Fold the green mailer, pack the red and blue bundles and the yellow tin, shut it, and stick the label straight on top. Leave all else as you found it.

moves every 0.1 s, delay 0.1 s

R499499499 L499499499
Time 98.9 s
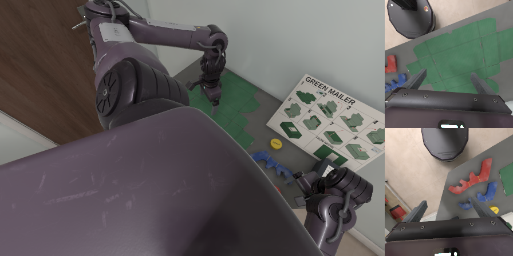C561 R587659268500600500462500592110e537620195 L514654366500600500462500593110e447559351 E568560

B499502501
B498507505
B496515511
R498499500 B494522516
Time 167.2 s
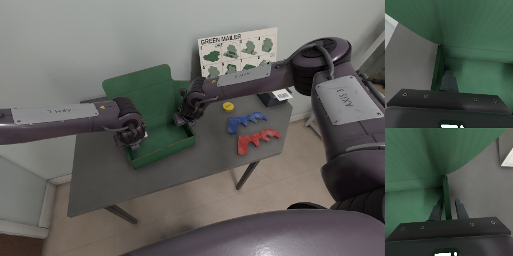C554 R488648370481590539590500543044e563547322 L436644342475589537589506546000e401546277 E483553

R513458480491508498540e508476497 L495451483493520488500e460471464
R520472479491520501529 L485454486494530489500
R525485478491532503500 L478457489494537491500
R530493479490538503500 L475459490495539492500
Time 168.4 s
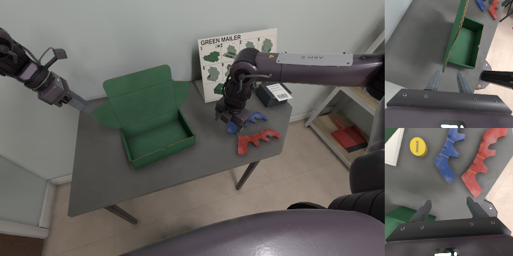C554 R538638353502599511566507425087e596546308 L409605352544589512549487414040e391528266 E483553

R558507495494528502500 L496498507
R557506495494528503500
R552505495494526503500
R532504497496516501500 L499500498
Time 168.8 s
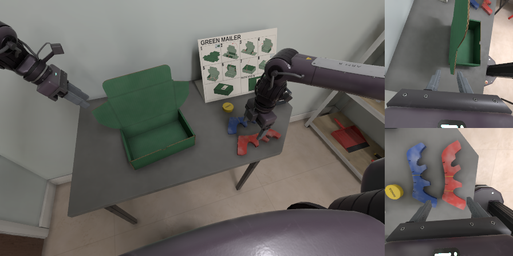C554 R563641352500600501529501404087e608549297 L407604354544589512544490411040e393528268 E483553

Re499497500
hold
hold
hold
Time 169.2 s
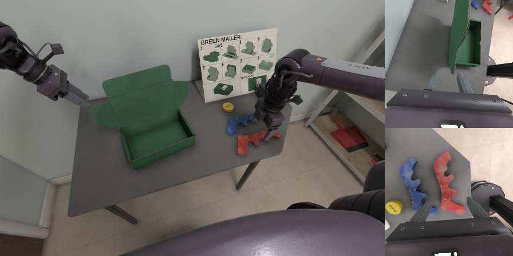C554 R566642352500600499524499403087e608549296 L407605354544589512544490411040e393528268 E483553

hold
R501498498 L500499497
R501498497 L499499496
R500498497 L499499495
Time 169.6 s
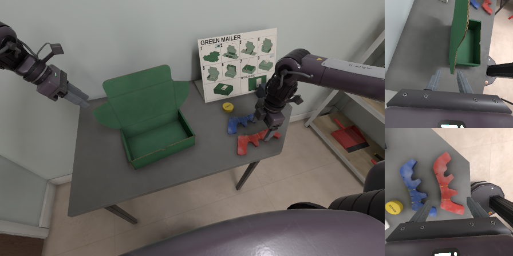C554 R566641352500600499524499403087e608549296 L407604354544589512544490411040e393528268 E483553

hold
hold
L500499498
hold
R500506499500500500497
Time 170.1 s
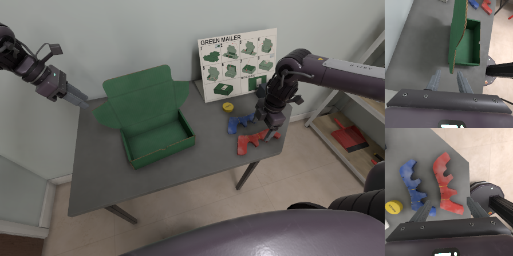C554 R566641351500600499524499403087e608549296 L407604353544589512544490411040e392527267 E483553

R500524500
R501538500
R500539500e490509511
R500532499e491506509
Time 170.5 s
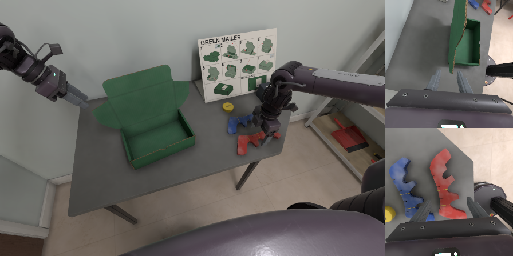C554 R566655352500600499525499403084e606552299 L407604353544589512544490411040e392527267 E483553

R500521499
R499511499
R500504498
hold
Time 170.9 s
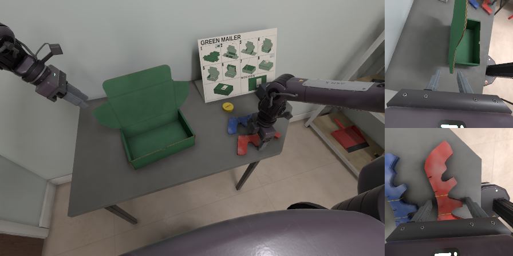C554 R566662352500600499525499403084e604554301 L407604353544589512544490411040e392527266 E483553

hold
R499499499501500500460
hold
R500499499500500500500
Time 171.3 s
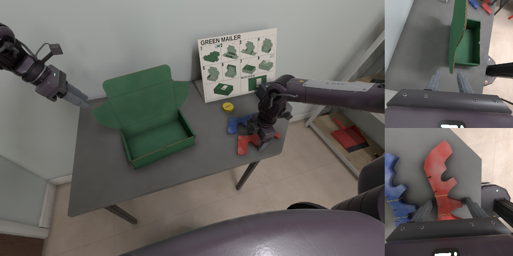C554 R566662352500600500525500403084e604554300 L407604353544589512544490411040e392527267 E483553

hold
hold
hold
hold
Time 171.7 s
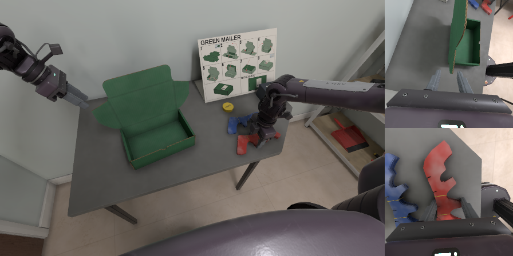C554 R566662352500600500525500403057e604554300 L407604353544589512544490411040e392527267 E483553

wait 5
R499499499
hold
hold
R499479499
R497461500
R487459500500499500500
R474466499500498500500
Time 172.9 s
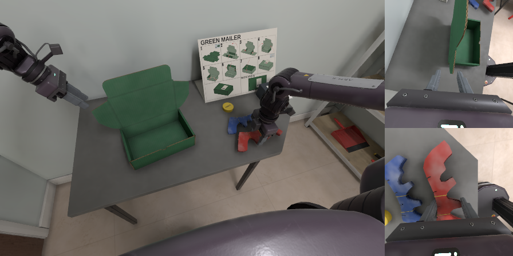C554 R565652352500600500525500403057e606551298 L407604353544589512544490411040e392527266 E483553

R457475501500496500500
R444483502500495500500e468492529
R439487502499495500500e462491532 Le504499503
R438486502500495500500e457487531
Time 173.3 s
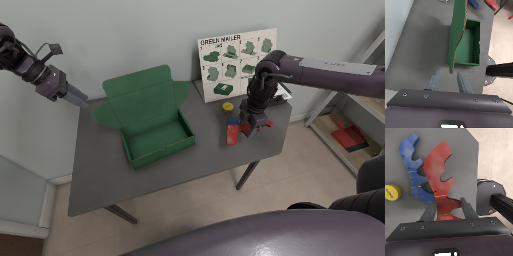C554 R545641353500600500531500405057e595547309 L407604353544589512544490411040e392527266 E483553

R438486501500496500500e455487528
R439486501501496500500e449484525
R440487501500495500500e447487521
R440488501500495500500e447493517
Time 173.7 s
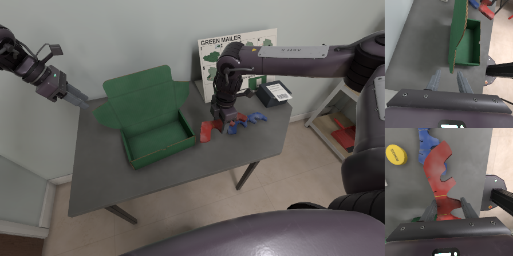C554 R518636354501600500537499407057e575541319 L407604353544589512544490411040e392527266 E483553

R442493498500496501500e448499513
R445497495501496501500e451502509
R448500493501496501500e450505506
R448501492500496500500e449504502 L501499498
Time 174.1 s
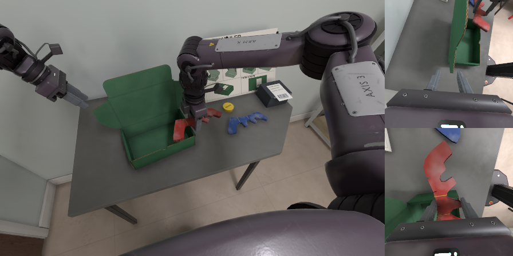C554 R493634353500600500543500410057e554540323 L407604353544589512544490411040e393526266 E483553

R448502492500496500500
R448502493500496500500
R447502493500497501500
R451501493501497501500
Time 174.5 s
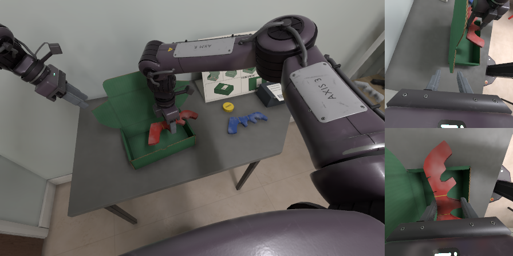C554 R469635350501600499548499413057e531543321 L407604353544589512544490411040e393526266 E483553

R471500495
R492499497
hold
hold
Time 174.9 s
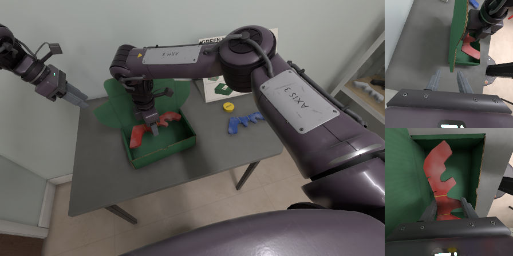C554 R459635349500600500550500414057e524544319 L408604353545589512544490411040e394526266 E483553

hold
hold
R502500499
hold
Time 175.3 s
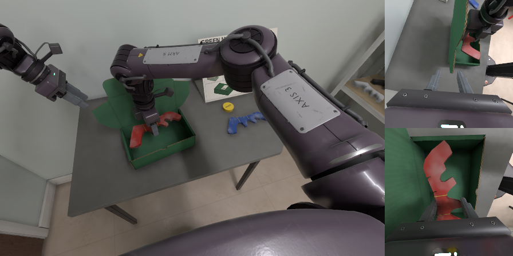C554 R458635349500600500550500413057e523544319 L407604353544589512544490411040e393526266 E483553

hold
hold
R502509499500499500500
R501521499500498500500
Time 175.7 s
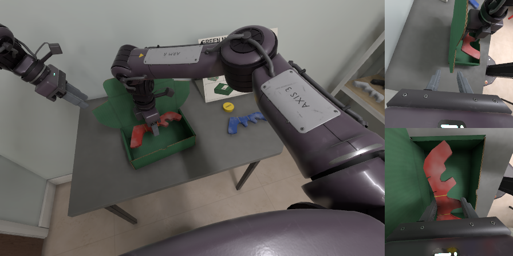C554 R459636349500600500550500414057e523545319 L407604353544589512544490411040e393526266 E483553

R501533499
R501539500
R502540499
R501534498
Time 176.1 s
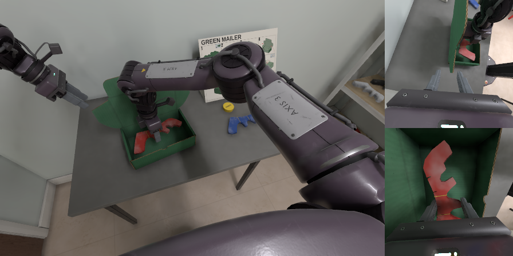C554 R459651349500600499552499414057e520555317 L407604353544589512544490411040e393526266 E483553

R502523498
R502513499500500500517
R502505500
R502501499
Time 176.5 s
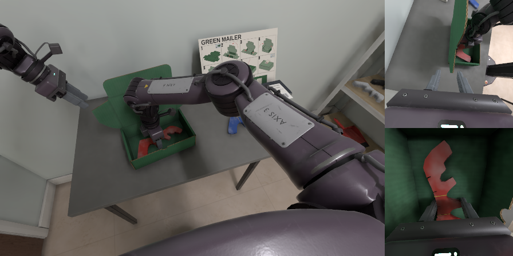C554 R459661349500600499552499414057e518559316 L408604353544589512544490411040e393526266 E483553

hold
hold
hold
hold
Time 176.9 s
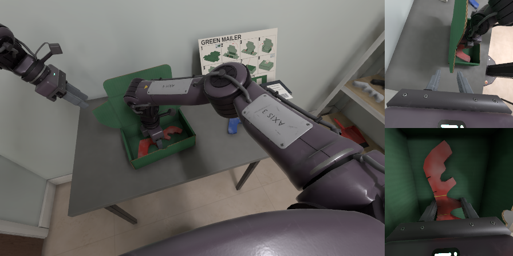C554 R459661349500600499552499414068e518560316 L407604353544589512544490411040e393526266 E483553

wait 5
R502499498
hold
hold
R503473498e503483504
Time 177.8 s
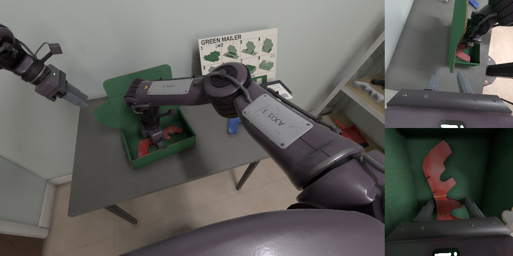C554 R459661349500600499552499414074e518560316 L408604353544589512544490411040e393526266 E483553

R504449498500500500512e511468506
R509444501e515466508
R518453503e520471507
R538468510
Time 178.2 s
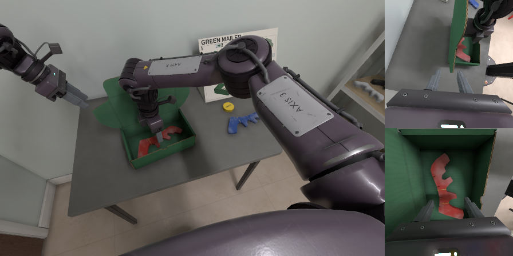C554 R463640350500600500552500414083e527545320 L408603353544589512544490411040e393526266 E483553

R556484516500501500500
R566493519
R567493520500501500500
R565494519500501500500
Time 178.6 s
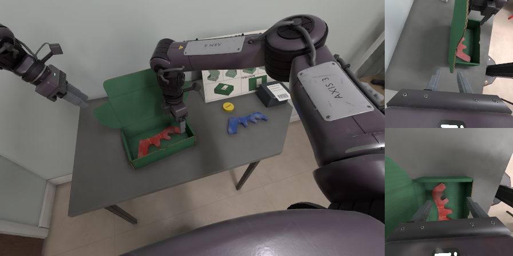C554 R485635357500600500551500414086e544541323 L408604353544589512544490411040e393526266 E483553

R564497517500501500500e543494496
R563501517500502500500
R562505517
R561507517
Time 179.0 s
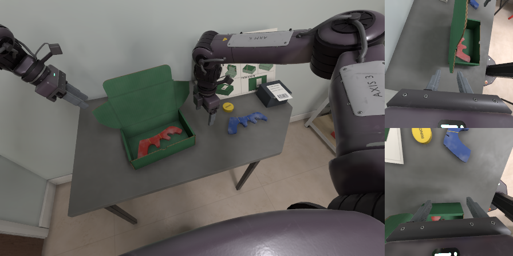C554 R516635366500600500549500413086e570539321 L407604353544589512544490411040e393526266 E483553

R561508517500501500500
R561508517500502500500
R560508516e516504494
R560507516500501499500e511501495
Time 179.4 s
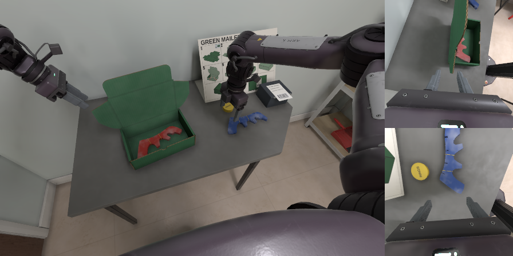C554 R543639374499600499547500412086e582541316 L407604353544589512544490411040e392527266 E483553

R555506515
R534504509500501500500
R511500502
hold
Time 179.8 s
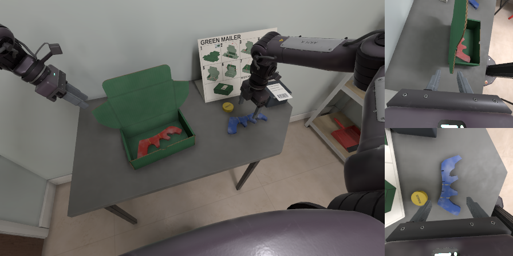C554 R559641379499600499546500411086e585542315 L407604353544589512544490411040e392526266 E483553

hold
hold
hold
R499500499
R497500499
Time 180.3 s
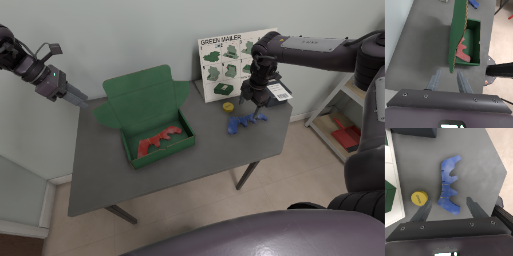C554 R558641379500600499546500411086e585542315 L407604353544589512544490411040e392526266 E483553

R497499498
hold
hold
hold
